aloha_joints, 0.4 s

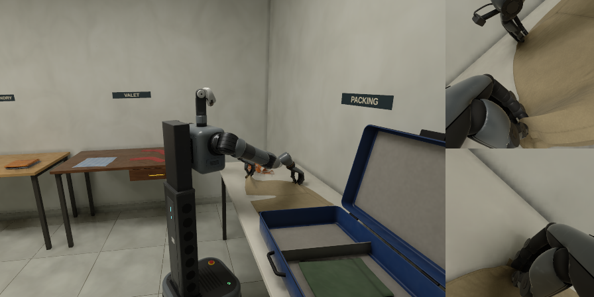R joints 62 17 -70 46 33 -58 75, 754 -97 19, -2 0 -100, 94 -33 -2, 0, tips 17 45 120, 25 62 125, 6 62 124, -14 58 121. L joints 52 71 -68 114 -128 45 -137, 497 127 66, -1 0 -100, -91 41 1, 0, tips 17 -45 121, 25 -59 125, 6 -58 124, -13 -51 121. Torso joints 669. Base. Camera -606 -1299 723, 51 83 -25, 85 -53 -2
[0.902, 1.242, -1.185, 1.983, -2.241, 0.791, -2.397, 0.00, 0.017, -0.045, 0.121, 0.025, -0.059, 0.125, 0.006, -0.058, 0.124, -0.013, -0.051, 0.121, 1.079, 0.303, -1.217, 0.800, 0.573, -1.011, 1.304, 0.00, 0.017, 0.045, 0.120, 0.025, 0.062, 0.125, 0.006, 0.062, 0.124, -0.014, 0.058, 0.121, 0.669, 0.000, 0.000, 0.000]

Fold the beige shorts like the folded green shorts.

[0.953, 1.274, -1.153, 2.043, -2.159, 0.839, -2.417, 0.00, 0.021, -0.071, 0.107, 0.023, -0.037, 0.115, 0.006, -0.047, 0.119, -0.013, -0.052, 0.121, 1.072, 0.370, -1.176, 0.915, 0.576, -1.066, 1.298, 0.00, 0.021, 0.069, 0.107, 0.023, 0.041, 0.116, 0.006, 0.052, 0.120, -0.014, 0.057, 0.121, 0.669, 0.000, 0.000, 0.000]
